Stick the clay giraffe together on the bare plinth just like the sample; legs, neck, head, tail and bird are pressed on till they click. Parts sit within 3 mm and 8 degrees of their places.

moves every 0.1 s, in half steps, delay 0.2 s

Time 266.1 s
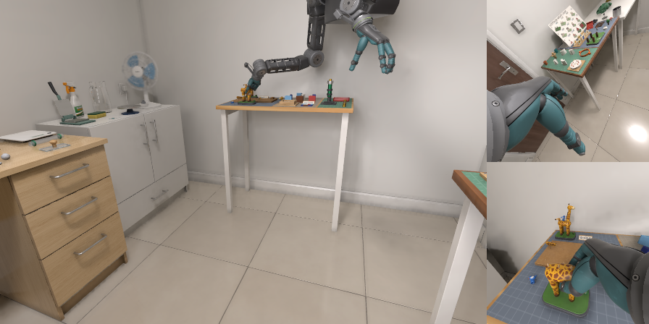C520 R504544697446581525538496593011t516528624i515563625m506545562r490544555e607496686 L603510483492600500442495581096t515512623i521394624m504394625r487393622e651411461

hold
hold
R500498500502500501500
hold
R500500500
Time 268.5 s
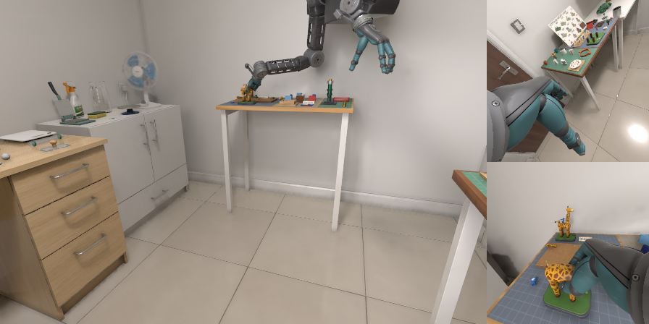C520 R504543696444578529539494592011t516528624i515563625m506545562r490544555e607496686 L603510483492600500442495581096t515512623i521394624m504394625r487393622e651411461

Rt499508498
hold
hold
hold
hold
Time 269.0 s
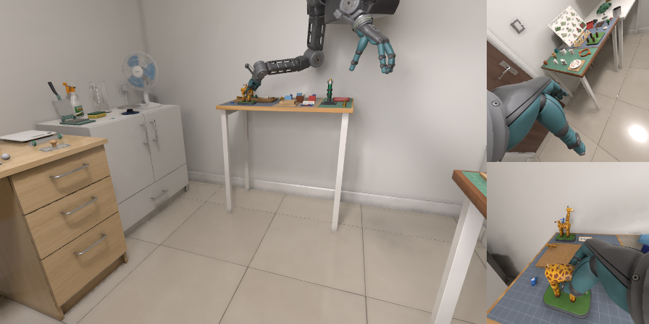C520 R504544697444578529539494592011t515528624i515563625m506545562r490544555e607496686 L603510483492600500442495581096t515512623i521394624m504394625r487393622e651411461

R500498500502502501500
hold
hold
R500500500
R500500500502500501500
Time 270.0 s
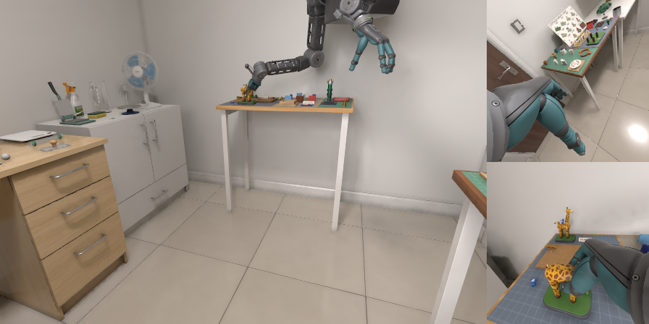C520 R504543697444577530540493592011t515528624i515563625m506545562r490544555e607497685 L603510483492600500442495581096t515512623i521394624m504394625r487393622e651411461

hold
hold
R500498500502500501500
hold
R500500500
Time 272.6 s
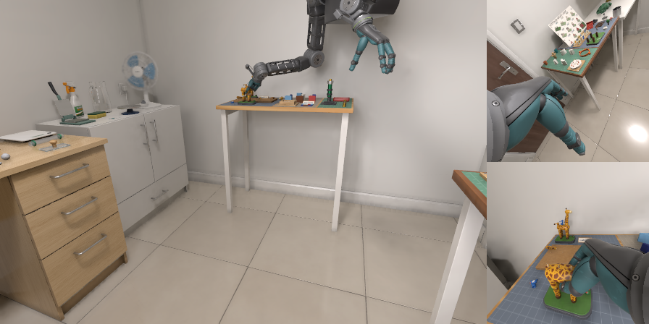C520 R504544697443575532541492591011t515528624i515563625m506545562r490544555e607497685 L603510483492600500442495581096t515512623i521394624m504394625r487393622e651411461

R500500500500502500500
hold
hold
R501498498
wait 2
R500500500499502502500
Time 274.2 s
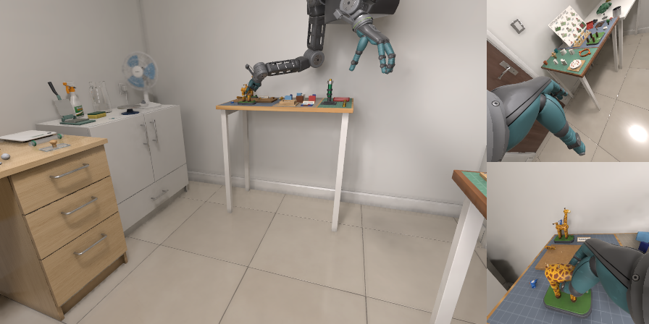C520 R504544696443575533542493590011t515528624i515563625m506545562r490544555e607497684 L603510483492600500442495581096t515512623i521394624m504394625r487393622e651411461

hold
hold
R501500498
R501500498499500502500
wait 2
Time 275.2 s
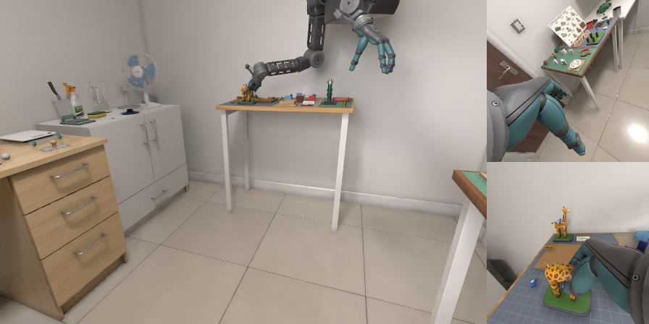C520 R504544696443575533544494590011t515528624i515563625m506545562r490544555e606497683 L603510483492600500442495581096t515512623i521394624m504394625r487393622e651411461

hold
hold
hold
R500502500
R500506500
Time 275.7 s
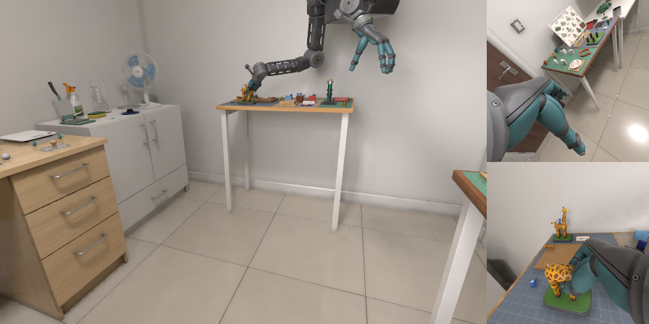C520 R504544696443575533544494590011t515528624i515563625m506545562r490544555e606497683 L603510483492600500442495581096t515512623i521394624m504394625r487393622e651411461

R498506499
R500506500
R500506500
R499506502
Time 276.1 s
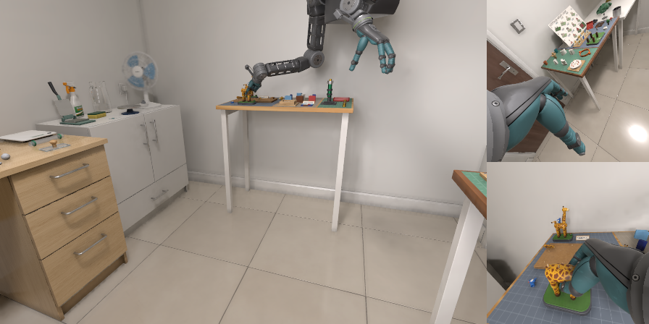C520 R504545696443575533544494590011t515528624i515563625m506545562r490544555e606497683 L603510483492600500442495581096t515512623i521394624m504394625r487393622e651411461

R497506501
hold
hold
hold
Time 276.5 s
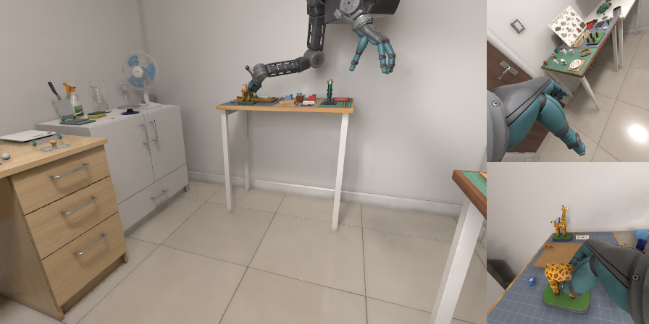C520 R505546696443575533544494590010t516528624i515562625m506545562r490544555e606497682 L603511483492600500442495581096t515512623i521394624m504394625r487393622e651411461

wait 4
R499502502t500504499i500497499
Rt501500500i500499500m500500501
Rt500498500i500502500m500500501
Rt500496500i500504500m500500501
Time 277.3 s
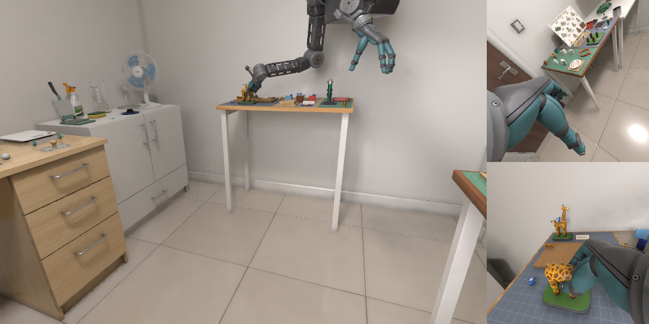C520 R505546696443575533544494590011t516528624i515562625m506545562r490544555e606498682 L603510483492600500442495581096t515512623i521394624m504394625r487393622e651411461

Rt499489500i500513500m500500502r500499502
Rt499487500i500514500m500500505r500499505
Rt500492500m500499511r500499506
Rt500497500i500504500m500499509r500499505
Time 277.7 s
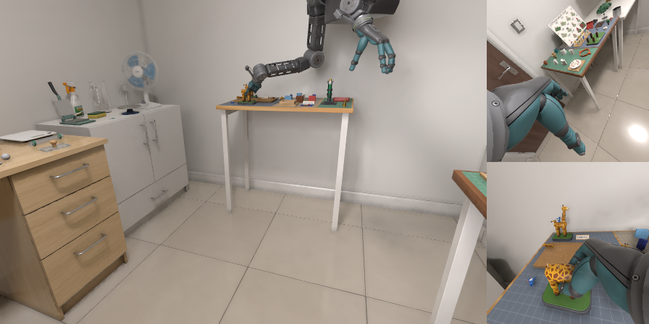C520 R505546696443575533544494590019t516523624i515568625m506545562r490543556e606497682 L603510483492600500442495581096t515512623i521394624m504394625r487393622e651411461

Rm500498509r500499505
Rm500499508r500498504
R501494498m499501507
R507484495m499502507r500499502e508498507
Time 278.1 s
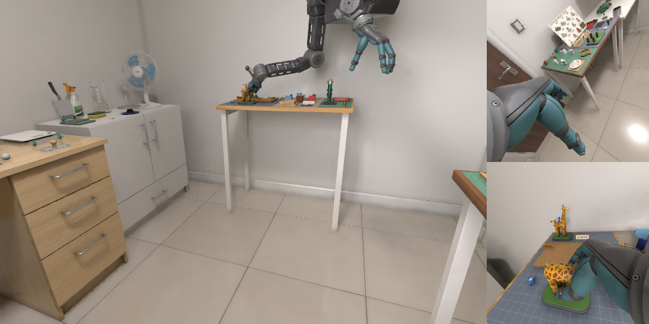C520 R505546696443575533544494590031t515515624i515578625m506543570r490542563e606498682 L603510483492600500442495581096t515512623i521394624m504394625r487393622e651411461

R514476492m499502505e511496509
R519472490m500500501
R521474487m500500498
R519476488m501500497e521502487
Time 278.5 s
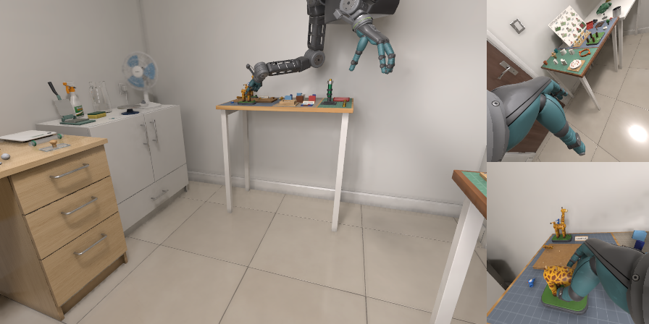C520 R506543695443575533544494590031t515515624i515578625m506544578r490540566e608497684 L602511483492600501442495581096t515512623i521394624m504394625r487393622e651411461

R512482491m500500498
R506492497m500500498
hold
hold
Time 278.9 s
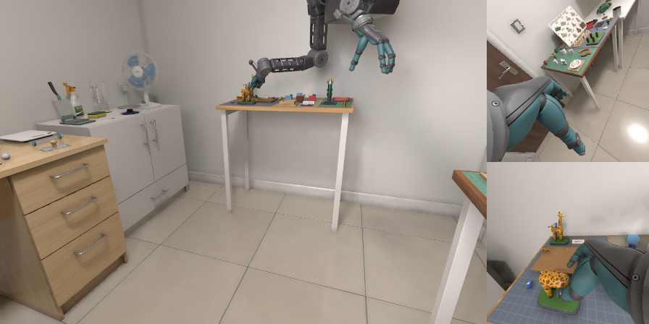C520 R510538692443575533544494590031t515515624i515578625m506544576r490540566e612497682 L603510483492600500442495581096t515512623i521394624m504394625r487393622e651411461

hold
R498480512t500511500i500489500
R492462530499502502500t500504500i500497500m500499499r500500499
R488474558t500503500i500497500r499500500
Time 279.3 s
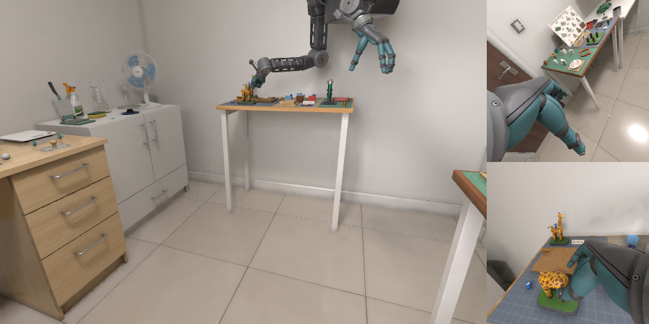C520 R511538692443575533544494590031t515515624i515578625m506544575r490540566e612497682 L603510483492600500442495581096t515512623i521394624m504394625r487393622e651411461

R484498581497500501500t500503500i500496500r499500500e498488536
R482516591496500502500t500503500i500496500r500500501e496486539
R480524595t500503500i500496500m500500501r501500500e495486534
R480530592496500502500t500503500i500497500e490488529
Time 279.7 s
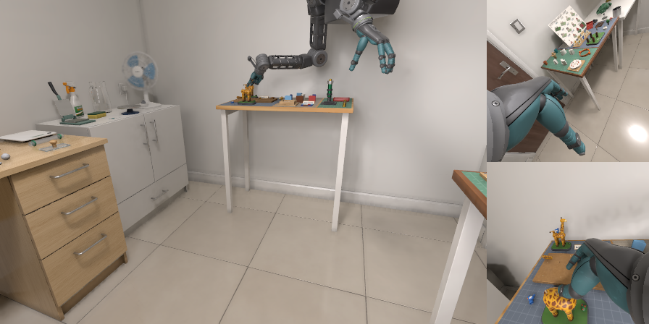C520 R508534704443575532545496589022t515521624i515572625m506543574r489540566e612495687 L602510483492600500442495581096t515512623i521394624m504394625r487393622e651411461

R481534590t499500500i500499500e487490527
R483536590499500502500t500505499i500495499m500501499r500500499e483490525
R483540587499500502500t500501500i500499500m500501500r499500500e479490525
R482544584496500502500t500504499i500496499m500500499r500500499e474490522
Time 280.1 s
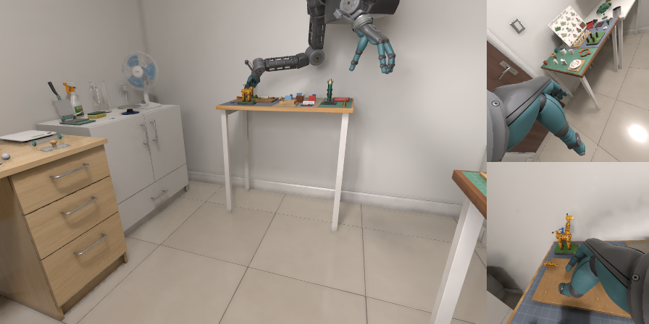C520 R503540724442575531545498589017t515524624i516568625m506543574r490540566e610493694 L602510483492600501442495581096t515512623i521394624m504394625r487393622e651411461

R482546580t500499500i500501500m500500501r500500501e469492517
R488540562t500504499i500496499m500500499r500500499e472494512
R493530540499500502500t500499501i499501501m500500501r500500501
R497516521t500503500i500497500m500500499r500500499
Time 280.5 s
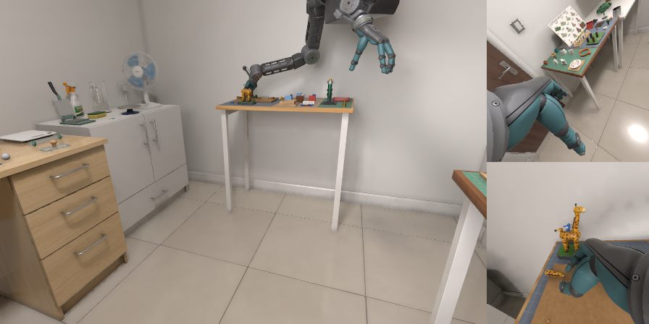C520 R499549742441575529545500590013t515527623i516566625m506543573r490540566e604491698 L602510483492600501442495581096t515512623i521394624m504394625r487393622e651411461

R498506508t501507499i501493499m500500497r500500497
R499502502t500499500i500502500m500500501r500500501
Ri499504501r500500501
Rt499495501m500500502r500500502
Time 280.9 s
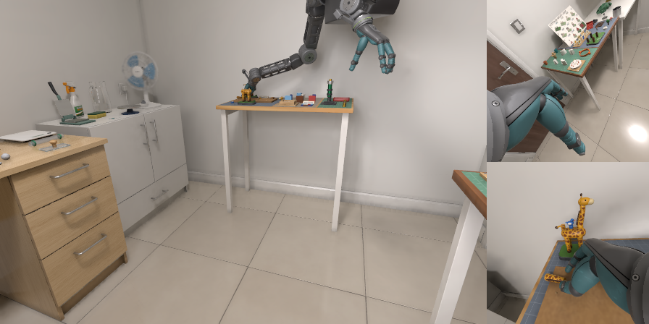C520 R498553748440575529544501590009t515530623i516563625m506543572r490540565e601490699 L603510483492600501442495581096t515512623i521394624m504394625r487393622e651411461

Rm500500501
hold
hold
R490506506499498497500
R477512512499496497500
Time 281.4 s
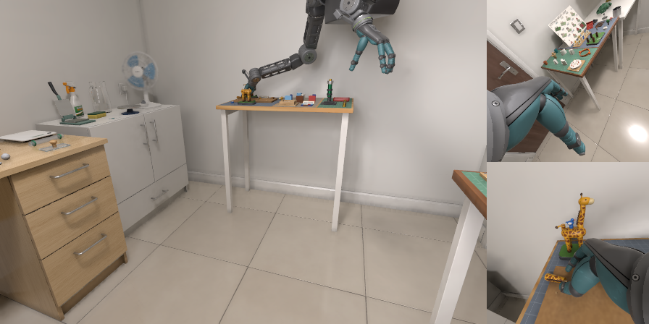C520 R498554748440575529544501590014t515526624i515567626m506543574r490540566e601490699 L602510483492600500442495581096t515512623i521394624m504394625r487393622e651411461

R468512516
R469512514
R476510509
R485506505
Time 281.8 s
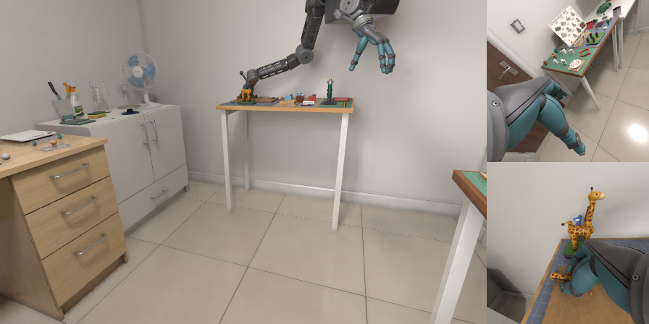C520 R493556751440575528543501590014t515526624i515567626m506543575r490540566e596490699 L602510483492600500442495581096t515512623i521394624m504394625r487393622e651411461

R494504503
hold
hold
hold
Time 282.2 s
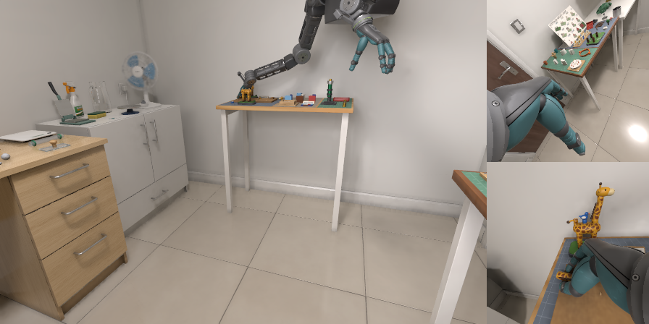C520 R490557752440575528543501590014t515526624i515567626m506543575r490540566e591490699 L603511483492600500442495581096t515512623i521394624m504394625r487393622e651411461

Rt500504500i500494500
hold
Rt500504501i500494500
Rt500504500i501493499
Rt500504500i501492499
Rt500505500i501494500
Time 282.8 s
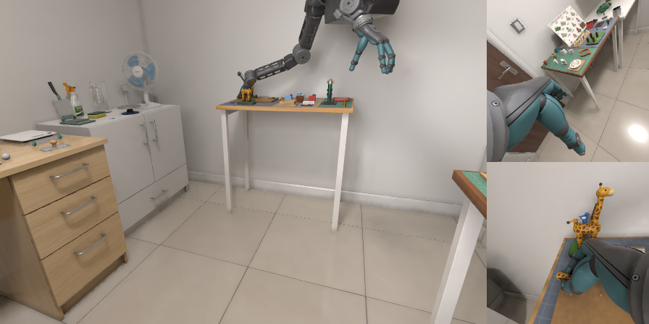C520 R490557752440575528543500590008t515530625i515563626m506543575r490540566e591490699 L603511484492600501442495581096t515512623i521394624m504394625r487393622e651411461

Rt500502499i500497499
Rt500507498i501493497m500500498r500500498
Rt501510497i502490496m500500497r500500497
Rm500500497
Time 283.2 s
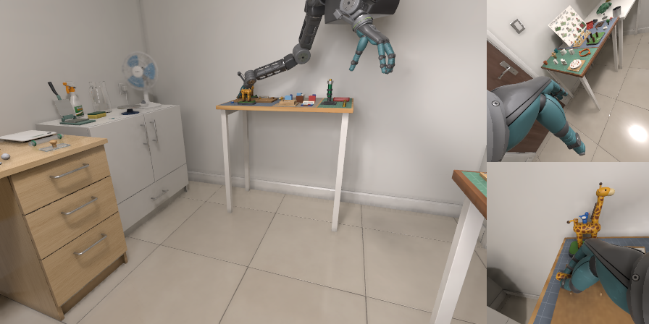C520 R490557752440575528543501590004t515532625i516559626m506543575r490540566e591490699 L603511483492600500442495581096t515512623i521394624m504394625r487393622e651411461

Rm500500497r500500497
Rt500510497m500500497r500500497
Rm500500497
Rm500500497r500500497
hold
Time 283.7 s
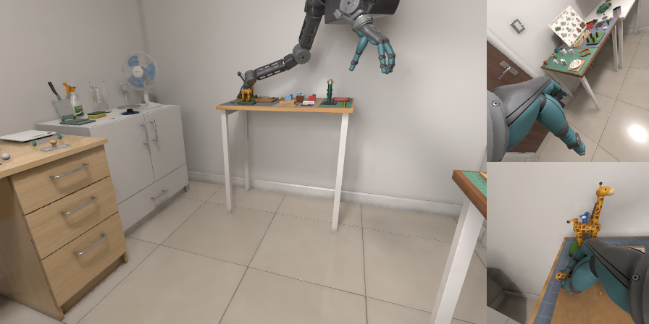C520 R490557752440575528543501590003t516532624i517558625m506543570r490540562e591490699 L602510483492600500442495581096t515512623i521394624m504394625r487393622e651411461

R500490500499498502500m500500497r500501497
R499468497498496503500
R493460489491490508500t501507498i500493498m500500497
R483472474478480518500t501504499i500496499m500501498r500502500e538488522
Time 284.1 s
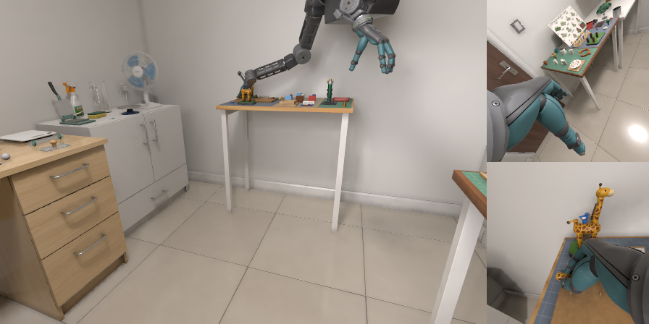C520 R490556752439575527542502591003t515533624i517558625m506544566r490541558e592490699 L602510483492600500442495581096t515512623i521394624m504394625r487393622e651411461

R479482465472474525500m500501500r500501501e544486523
R481486461469472526500t501505499i501495499m500500502r500500502
R483484458466472527500
R482482455465474529500i501494498
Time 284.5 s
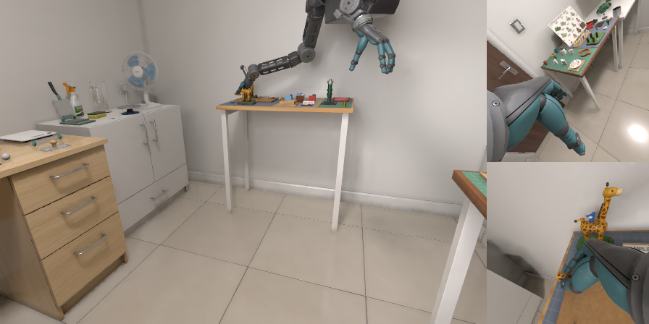C520 R486550745427569505527522594004t515532624i516559626m506544565r490542558e599488703 L603510483492600501442495581096t515512623i521394624m504394625r487393622e651411461

R484480456465476529500t501507498i501493497e528474532
R485478454464476528500t501508498i501492497m500500499r500501499e522466542
R487476454462478527500t501509497i501491497m500501498r500501498e516458548
R489474450460482526500t501510497e507450552
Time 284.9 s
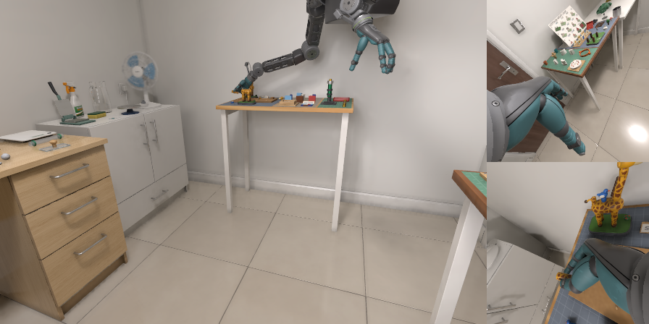C520 R482545733417550474502549587004t515533624i516559625m506544566r490542559e607484708 L603510483492600500442495581096t515512623i521394624m504394625r487393622e651411461

R493472448456488521500i501490497m500501498r500501498e497440558
R497470445453492514500m500500498
R502472448452498503500
R509476452456504489500
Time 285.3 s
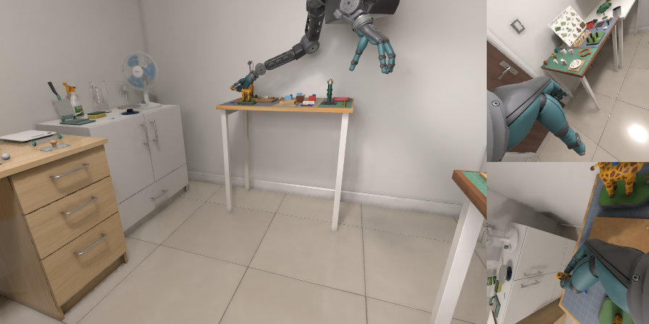C520 R480538721415524453483572567004t516533624i516558625m507545564r490543557e608474719 L602510483492600501442495581096t515512623i521394624m504394625r487393622e651411461

R514482455461508475500t501508498i501492497
R517488462467510465500t501507498i501493498e495472518
R518490469474510457500t501508498i502491498e487470518
R519488474480508454500t501509497i502490497e476466521
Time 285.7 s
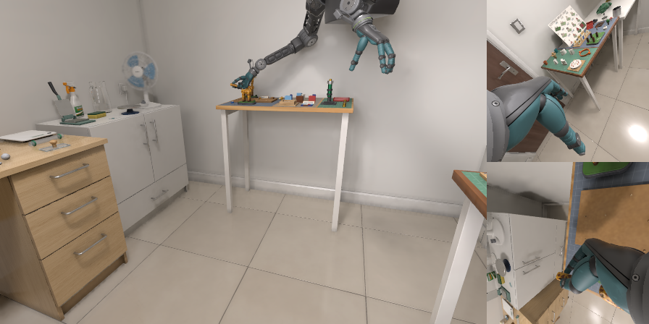C520 R483534711415518450495591542004t515533624i516558625m507545563r490543556e607464727 L603510483492600501442495581096t515512623i521394624m504394625r487393622e651411461

R522488478483506453500t501510497e469464522
R523486481484506452500e461464519
R522484482486504453500e458464517
R524484482486502453500
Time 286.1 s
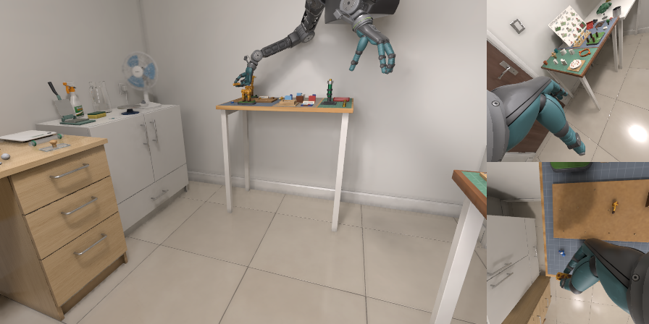C520 R488532706422540451529592528004t516533624i516558626m507545563r490543556e603457731 L603510483492600500442495581096t515512623i521394624m504394625r487393622e651411461

R526486483485500450500
R525486484485498450500
R523488483484498452500
R525490484484498452500
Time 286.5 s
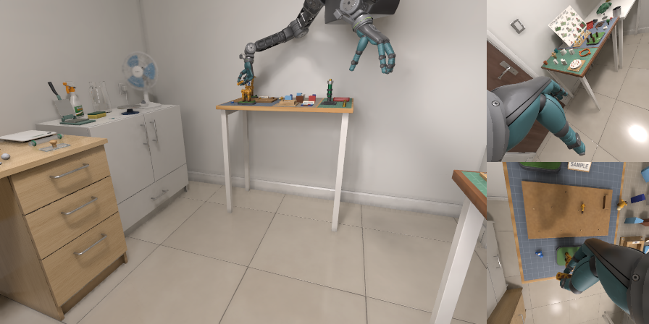C520 R495530702440560448561577518004t516533624i516558626m507545563r490543556e593450734 L603510483492600501442495581096t515512623i521394624m504394625r487393622e651411461

R525492484484496452500
R524494486483494453500
R523496488483494453500t501508498i500492497
R526498487481494452500t501505499i500495498m500500501
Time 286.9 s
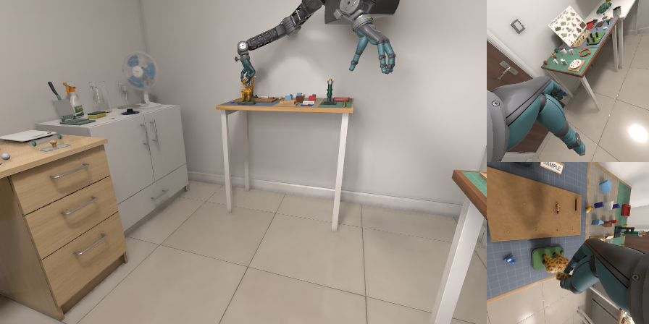C520 R501528699465571439584552512004t516533624i516558626m507545563r490543556e581445733 L602510483492600500442495581096t515512623i521394624m504394625r487393622e651411461

R521506487483494461500m500500502r500499502
R513516489487496474500m500499503
R507518492493498484500t501505499i501496499r500499502
R505512496498498492500m500500502r500499502
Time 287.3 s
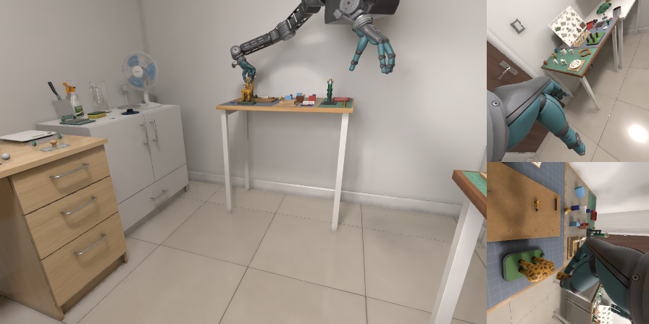C520 R507528696490570430596525511004t516532624i516559625m507545564r490543557e571453726 L602510483492600500442495581096t515512623i521394624m504394625r487393622e651411461

Rm500500502
hold
hold
hold
hold
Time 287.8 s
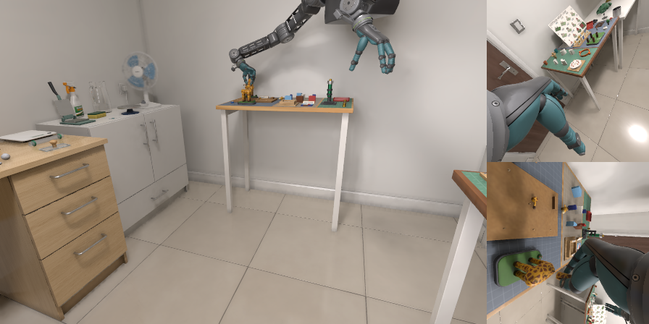C520 R508531696494569428597520512004t516533624i516559626m507544567r490541560e569457723 L603510483492600500442495581096t515512623i521394624m504394625r487393622e651411461

hold
R502504501499500497500
R503510502498500496500
R503512499496500495500
R503510499
R502510501499500497500e490496497
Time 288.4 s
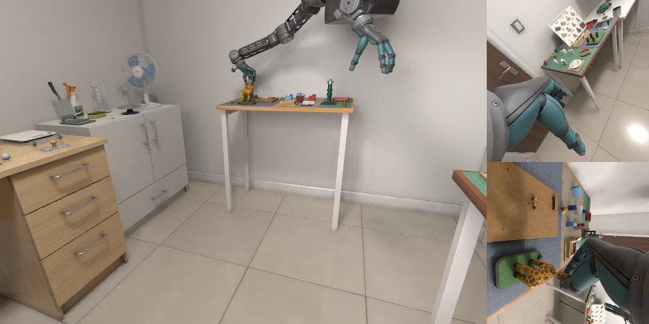C520 R508532696495569428598518511004t516533624i516559626m507544567r490541560e568458722 L602510483492600500442495581096t515512623i521394624m504394625r487393622e651411461

R502510501e489492499
R499508502
R500510500t500505499i500494498
R500508500t500504499i500495499
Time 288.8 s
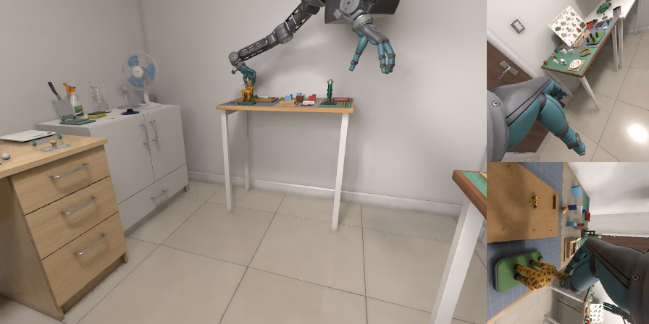C520 R509534696497568427598517511004t516533624i516559626m507544567r490541560e566458721 L602510483492600501442495581096t515512623i521394624m504394625r487393622e651411461

hold
R500500500t499502500i500498500
Rt499501501i500499501m499500507r500499507
Rt499502501i500498501
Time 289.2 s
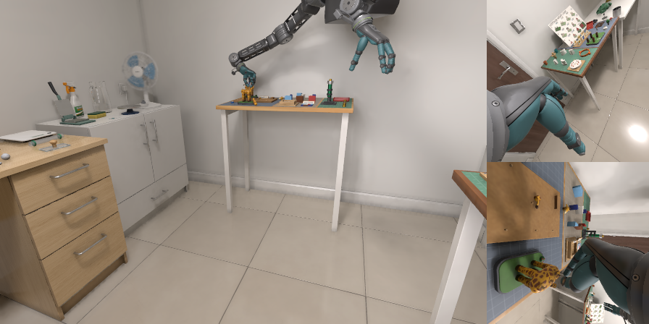C520 R509535696497568427598517511000t516537623i516554625m507544567r490541560e566459720 L602510483492600500442495581096t515512623i521394624m504394625r487393622e651411461

Rt500503501i500497501m500500505r500499505
Rt500505500
Rt501503499i501496499
Rt501506498i501494498m500500499r500500498
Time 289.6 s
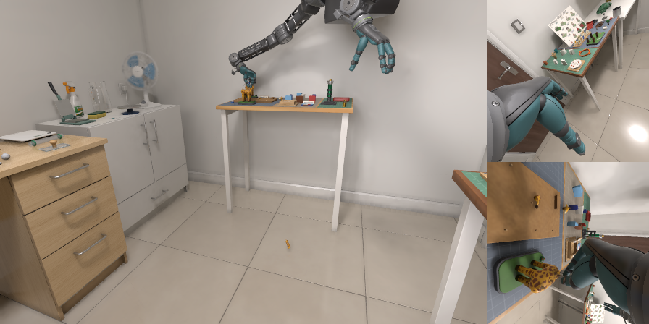C520 R509535696497568427598517511000t515539625i516553626m506544574r490540566e566459720 L602510483492600500442495581096t515512623i521394624m504394625r487393622e651411461

Rm500500497r500500497
Rr500500497
Rm500500497r500500497
Rm500500497r500501498
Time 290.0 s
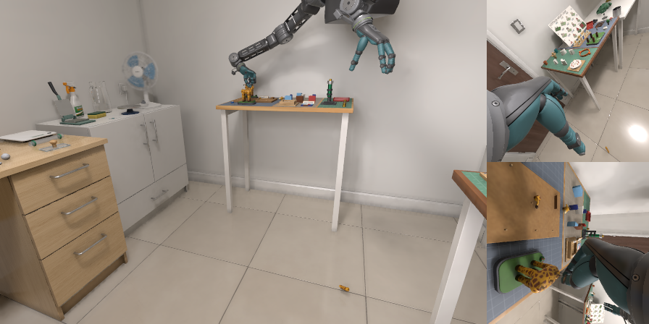C520 R509535696497568427598517511000t515540625i517551625m506544572r490540564e566459720 L602510483492600500442495581096t515512623i521394624m504394625r487393622e651411461

Rt500505498r500501498
Ri501496498
Ri501496499
hold
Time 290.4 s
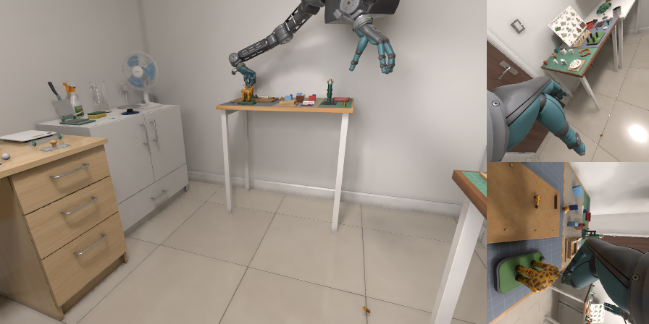C520 R509535696497568427598517511000t515540624i517551625m506544569r490541561e566459720 L602510483492600500442495581096t515512623i521394624m504394625r487393622e651411461

hold
hold
Rt501504499
hold
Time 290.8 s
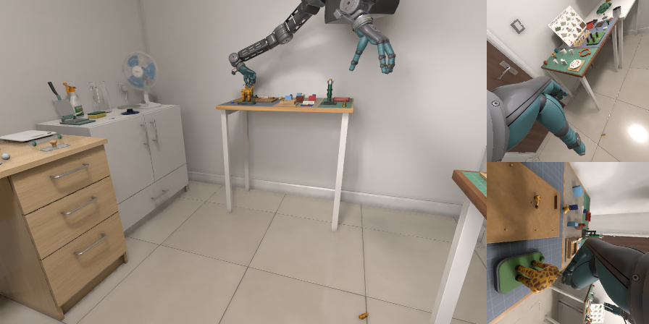C520 R509535696497568427598517511000t515540624i517551626m506544569r490541561e566459720 L603510483492600500442495581096t515512623i521394624m504394625r487393622e651411461

Rt500504499
hold
Ri500497499
hold
R500480500t500501499i500501500
R500454500t500491500i499511502m500500503r500500503
R499430502t500483500i498522502m500500505r500499505e507448532
R499418502t500483500i498522500m500500505r500499505e505432535
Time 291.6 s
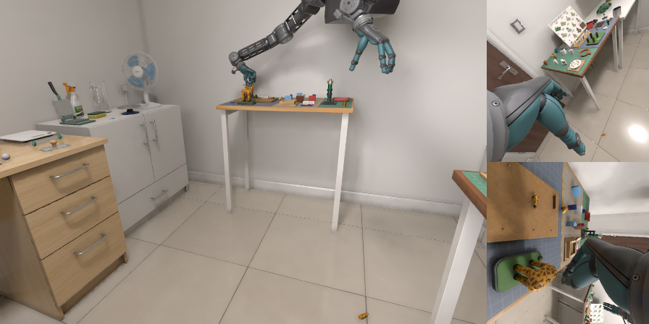C520 R509532696497568427598517511000t515539624i517551625m506544569r490541561e566458721 L603510483492600500442495581096t515512623i521394624m504394625r487393622e651411461

R499412502t500489500i499515499
R500412500i500506497
R500420500
R500434500
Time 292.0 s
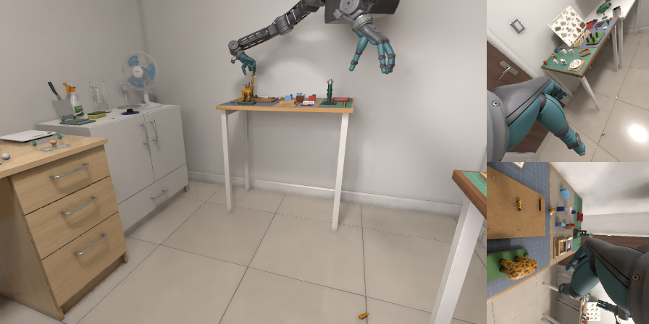C520 R509514696496569427598517511021t514522624i515571626m506544574r490540566e568445728 L602511483492600501442495581096t515512623i521394624m504394625r487393622e651410461

R500458500t500501500
hold
hold
Ri500499500
